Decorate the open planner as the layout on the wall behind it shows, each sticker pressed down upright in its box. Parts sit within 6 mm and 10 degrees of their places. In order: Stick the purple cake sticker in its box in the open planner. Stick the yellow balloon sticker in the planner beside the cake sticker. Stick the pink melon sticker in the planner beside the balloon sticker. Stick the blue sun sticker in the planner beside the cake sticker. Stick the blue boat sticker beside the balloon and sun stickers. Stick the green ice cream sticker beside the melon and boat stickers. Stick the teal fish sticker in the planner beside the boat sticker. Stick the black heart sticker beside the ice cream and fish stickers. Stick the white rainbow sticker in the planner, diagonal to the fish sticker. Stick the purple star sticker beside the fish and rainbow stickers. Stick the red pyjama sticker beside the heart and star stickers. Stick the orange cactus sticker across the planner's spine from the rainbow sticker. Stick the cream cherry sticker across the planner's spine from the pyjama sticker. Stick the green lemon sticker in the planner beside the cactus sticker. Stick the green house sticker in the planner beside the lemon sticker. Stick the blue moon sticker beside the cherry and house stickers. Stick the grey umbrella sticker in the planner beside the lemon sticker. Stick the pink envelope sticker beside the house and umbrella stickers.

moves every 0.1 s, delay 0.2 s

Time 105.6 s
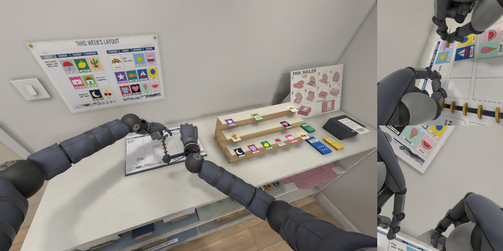C542 R491628379484565574494424565000t515542623i517553625m507545562r490543556l478541551e571623284 L465638374502600503442503419000t533422594i529390622m506459564r490463559l478462554e402580291 E491542

R498517500
R502513498
R502512497
R501509496
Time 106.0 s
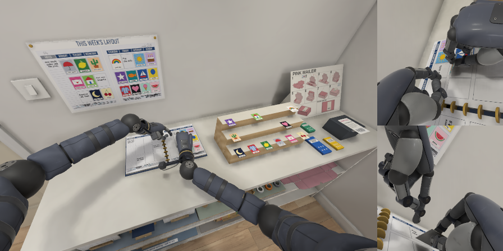C542 R488639379484564575495424564000t515542623i517553625m507545562r490543556l478541551e564626282 L465638374502600503442503419000t533422594i529390622m506459564r490463559l478462554e402580291 E491542

R501506497
R501504499
hold
R500500500
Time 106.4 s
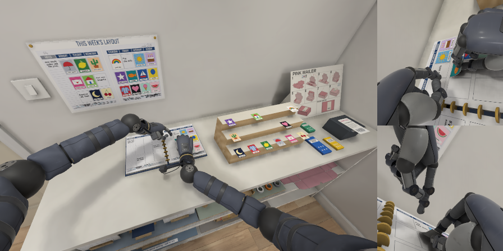C542 R488642378484564575495424564000t515542623i517553625m507545562r490543556l478541551e564626281 L465639374502600503442503419000t533422594i529390622m506459564r490463559l478462554e402580291 E491542

hold
hold
hold
L506502501
